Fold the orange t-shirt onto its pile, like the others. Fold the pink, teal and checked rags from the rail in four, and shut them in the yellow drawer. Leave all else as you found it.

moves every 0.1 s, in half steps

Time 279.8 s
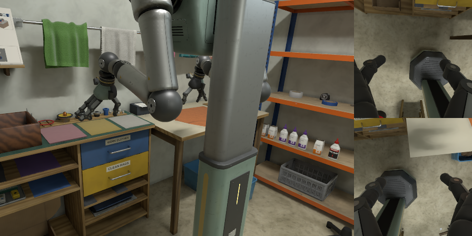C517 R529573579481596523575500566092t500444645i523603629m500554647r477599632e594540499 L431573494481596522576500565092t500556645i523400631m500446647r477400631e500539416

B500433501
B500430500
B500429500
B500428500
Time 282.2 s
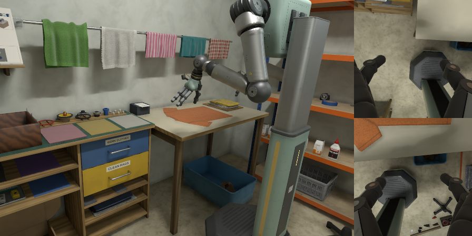C517 R620572660481596523575499566092t500444645i523603629m500554647r477599632e687540581 L522573574481596522575500566092t500556645i523400631m500446647r477400631e593539498

B505450500
B506443501
B506440501
B505442501
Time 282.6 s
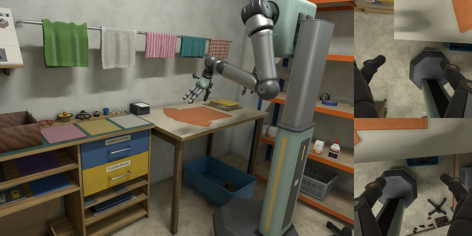C517 R638573679480596522575500566092t500444645i523603629m500554647r477599632e703540598 L541572593480596522575501566092t500556645i523400631m500446647r477400631e609539515

B505446500
B505455500
B504466500
B502480500
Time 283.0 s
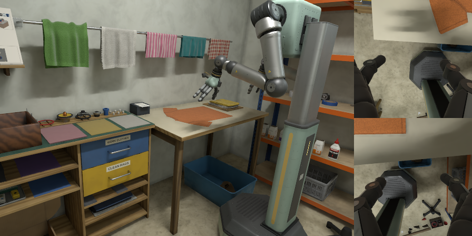C517 R652573694480596522575500566092t500444645i523603629m500554647r477599632e717540614 L555572608480596522575501566092t500556645i523400631m500446647r477400631e624539530

hold
hold
B500500500
E512501
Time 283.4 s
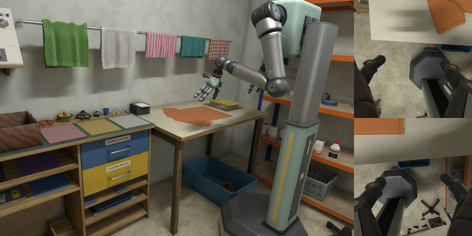C517 R652572694481596522575499566092t500444645i523603629m500554647r477599632e719540615 L555573608481596522575500566092t500556645i523400631m500446647r477400631e625539532

E538500
E571500
E598500
E607500
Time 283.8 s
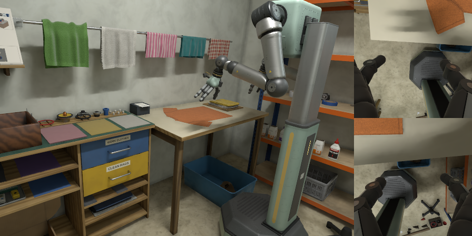C517 R653573696481596522575500566092t500444645i523603629m500554647r477599632e719540615 L556573609480596522575500566092t500556645i523400631m500446647r477400631e625539532

E597500
E568500
hold
hold
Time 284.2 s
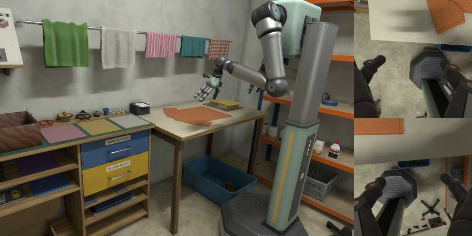C517 R653573695481596522575500566092t500444645i523603629m500554647r477599632e719540615 L556573609480596522575500566092t500556645i523400631m500446647r477400631e625539532

hold
hold
hold
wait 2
R501504498 L501504498
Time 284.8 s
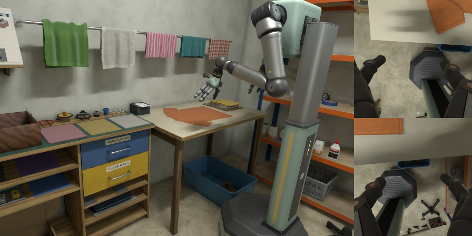C517 R653573695481596522575500566092t500444645i523603629m500554647r477599632e719540615 L556573609480596522575500566092t500556645i523400631m500446647r477400631e625539532

R501516498e498516499 L501516498e498516499
R501530498e499534502 L501530498e497534497
R501540498e499544502 L500540500e498544499
R500548500e497542497 L500548500e506542502
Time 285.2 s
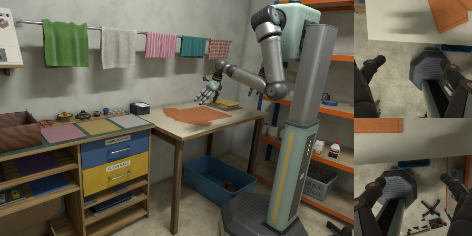C517 R653579695481596522575500566092t500444645i523603629m500554647r477599632e718546615 L556579609480596522575500566092t500556645i523400631m500446647r477400631e625545532

R502550501e497540495 L501550498e506540502
R503544500e498540499 L501544498e503540500
R501538498e500540500 L501538498e500540500
R501538498e502542501 L501538498e500542500
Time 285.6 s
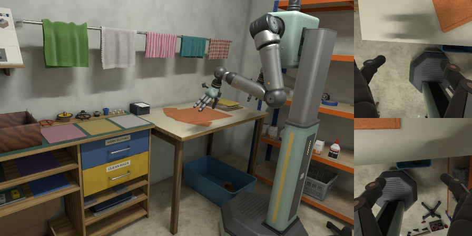C517 R653589695481596522575500566092t500444645i523603629m500554647r477599632e718554614 L556589609480596522575500566092t500556645i523400631m500446647r477400631e626554532

R501540498e500542500 L500540500e500542500
R501540498e502542501 L500540500e497542500
R500538500e502540501 L500536500e498540499
R500538500e499540502 L501538498e498540499
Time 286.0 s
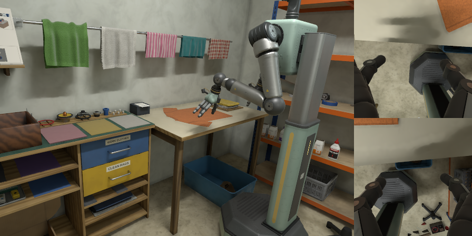C517 R653598695481596522575500566092t500444645i523603629m500554647r477599632e718563614 L556598609480596522575500566092t500556645i523400631m500446647r477400631e626563532

R501540498e500542500 L501540498e500542500
R501532498e502542504 L501532498e494542498
R501520498e503534508 L501520498e493534496
hold
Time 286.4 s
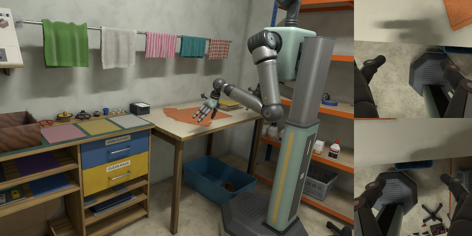C517 R653605695481596522575500566092t500444645i523603629m500554647r477599632e719572615 L556605609480596522575500566092t500556645i523400631m500446647r477400631e625572532

hold
hold
hold
hold
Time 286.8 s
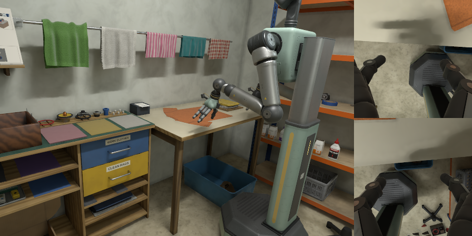C517 R653605695481596522575500566092t500444645i523603629m500554647r477599632e719572615 L556605609480596522575500566092t500556645i523400631m500446647r477400631e625572532

R486500507t500502500m500499500r500503497 L504500514t500498500i500498498m500502500r500498498
R471500515500502500500t500506500i500499501m500492500r500502498 L508502531500502500500t500493500m500507500
R456502523500504500500t500501500i500499500m500500499r500503497 L509504545t500497500m500501500
R448506526t500503500i500500499m500498500 L510504552500504500500t500496500i500497497m500502500r500497497
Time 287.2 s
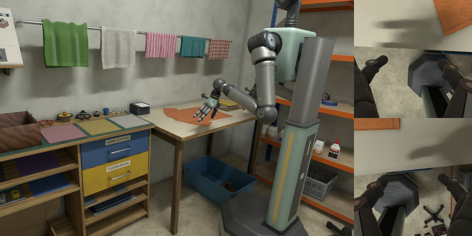C517 R646606699481596523576500565086t500447645i523601630m500551647r477598633e718574623 L557606616481596522576500565085t500552645i523401632m500449647r477401632e618573531

R448508526500502500500t500503500i500501499m500497500 L510508552m500503500
R450508523499504502500m500495500 L512510550m500504500
R453508520t500503500m500495500 L513510549501504498500t500497500m500504500
R454510518502504501500t500505500m500495500 L513512546t500497500m500505500
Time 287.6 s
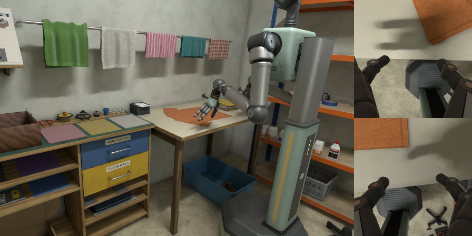C517 R635608704482596523578500563079t500450645i523603628m500546647r477598633e712577634 L560608628482596522578500563079t500550645i523401632m500453647r477401632e608575535

R457514518t500503500m500495500 L511514545502504501500t500497500m500505500
R457516518500502500500t500504500m500495500 L510516543502504501500t500496500m500505500
R459516517499504502500t500506500m500495500 L510516540t500493500m500505500
R461518514t500509500m500495500 L511518539501502498500t500491500m500505500
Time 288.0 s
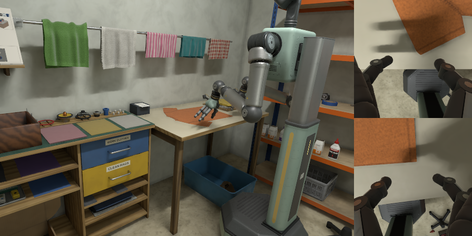C517 R626612708482596523579500561068t500455645i523603629m500540647r477598633e706578641 L562612637482596523579500561068t500545645i523401632m500459647r477401632e603576541

R464522514t500510500m500495500 L509524538500502500500t500491500m500505500
R467526513t500509500m500495500 L509528535t500491500m500505500
R471532509t500504500m500495500 L508532531t500496500m500505500
R475534507t500505500m500495500 L507532528t500495500m500505500
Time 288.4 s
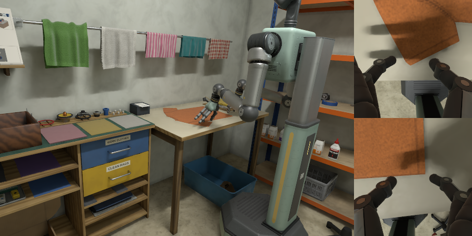C517 R619617711482596523579500561055t500463645i523603629m500536647r477598633e700578644 L563617644482596523579500561056t500537645i523401632m500464647r477401632e601577546

R482528505t500505500m500495500 L507528519t500495500m500505500
R487520502t500505500m500495500 L505520512t500495500m500505500
R494510500t500505499i500499501m500493499 L503512505t500494499i500497497m500509498r500497497
Rt500515496i500496504m500478494r500502499 L502504501t500484496i500500499m500524493r500500499
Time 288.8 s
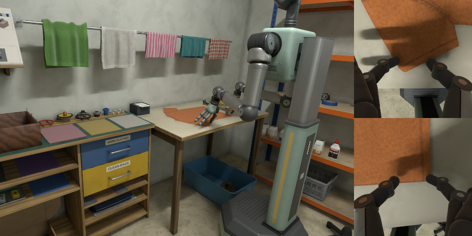C517 R616622712482596523579500561041t500469645i523603629m500528646r477598633e697578644 L564623648482596523579500561041t500531645i523401633m500473646r477401633e601577549

R501500498t500503499i500500501m500497499r500504496 Lt500497499i500496497m500503499r500496497
R501500498t500499500m500505501 Lt500502501m500494502
Li500493494r500496497
Ri500501499 Lt500504501i500496496r500496496
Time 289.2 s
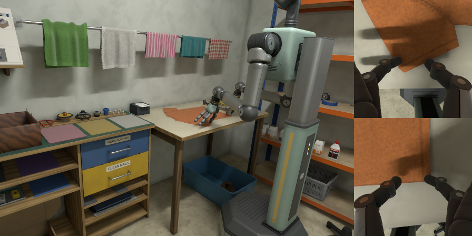C517 R616622712482596523579500561039t500471644i523601630m500527646r477602629e697578644 L564622648482596523579500561039t500529645i523398630m500472646r477400631e601577549

Rt500498501
R502498501i500502498 L503496497r500498498
hold
hold
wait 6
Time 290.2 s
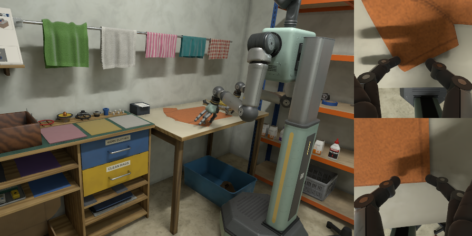C517 R616622712482596523579500561042t500469645i523601631m500529646r477602629e697578644 L564622647482596523579500561042t500530645i523397629m500471647r477397629e601577548

R501500498 L500502500
R500504497 L498506499
R500508497500502500500 L498508499
R500510497 L498510499
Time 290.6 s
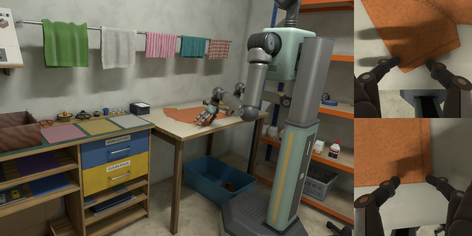C517 R616624712483596523580500560042t500469645i523601631m500529646r477602629e697578644 L564624648482596523579500561042t500530645i523397629m500471647r477397629e602577549

R498508499 L499510502
R498508499502500501500 L499510502503502500500
R498506499 L498506499
L500502497500500500500
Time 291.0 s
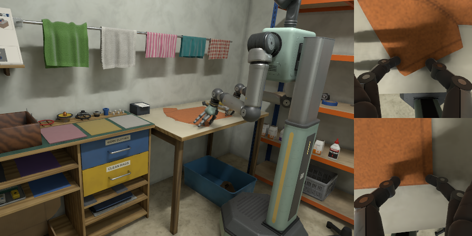C517 R616626712482595524580500560042t500469645i523601631m500529646r477602629e697578644 L563625648482595524580499560042t500530645i523397629m500471647r477397629e605578549

R501498498 L501498498
hold
hold
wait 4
R500500500 L500502500
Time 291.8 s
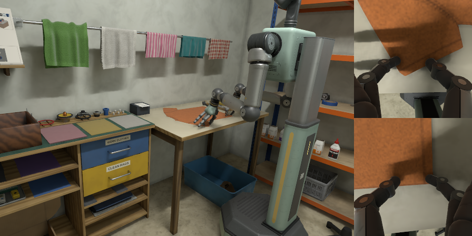C517 R616626712482595524580500560042t500469645i523601631m500529646r477602629e697578644 L563625648482596524580500560042t500530645i523397629m500471647r477397629e604577549

R500502500 L500504500
R500504500 L500504500
R500504500 Lt500501500
R500504500
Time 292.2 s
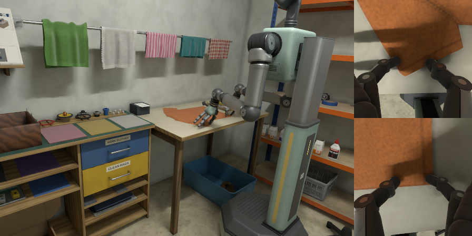C517 R616626712482595524580500560042t500469645i523601631m500529646r477602629e696578643 L563626648482595524580500560041t500530645i523397629m500471647r477397629e604578550

R499504502
R500504500
R498504499
Rm500501501 L500506500
R501504498 Lm500499500
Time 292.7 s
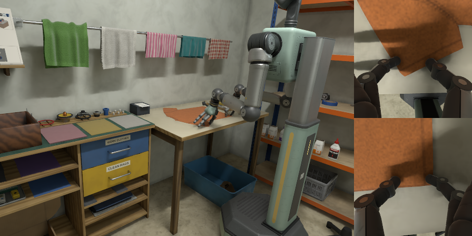C517 R615627713482595524580500560041t500469645i523601631m500529646r477602629e696578644 L563626648482595524580500560042t500531645i523397629m500471646r477397629e604578550

hold
Rm500501501
Lm500499501
hold
Rm500502501 L500498500t500501501
L498496499
L497496500
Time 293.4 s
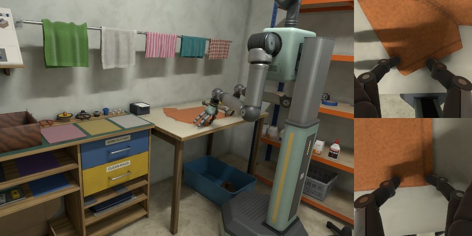C517 R615627713482595524580500560041t500469645i523601631m500528646r477602629e696578644 L563625648482596524580500560043t500531645i523397629m500471647r477397629e604578550

L496496502499498502500
L496498502
R501506498 L493502502t500499500
L495504503m500501500
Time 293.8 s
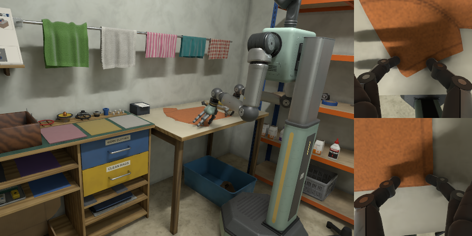C517 R615627713482595524580500560041t500469645i523601631m500529646r477602629e696578644 L562625649482596523579500561044t500532645i523397629m500470647r477397629e603578551

L499504502
Rm500502502 Lt500499499
Rm500503502
hold
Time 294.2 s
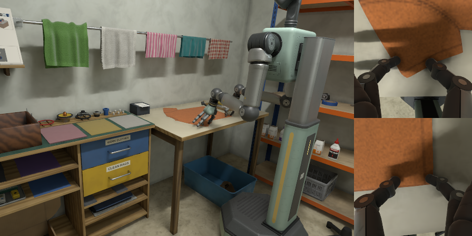C517 R615627713482595525580499560041t500469645i523601631m500529647r477602629e696578644 L561626649482596523579500561042t500531645i523397629m500471647r477397629e603578551

Rm500503501
L498502499
L498504499m500500499
R501504498
hold
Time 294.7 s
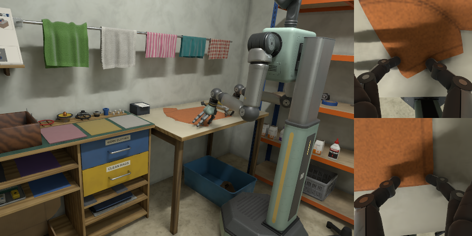C517 R615627713482595525580499560042t500469645i523601631m500529647r477602629e696578644 L561626649482596523579500561042t500531644i523397629m500471646r477397629e603578551

R503506500 L501504498t500500501
hold
hold
L500506500
hold
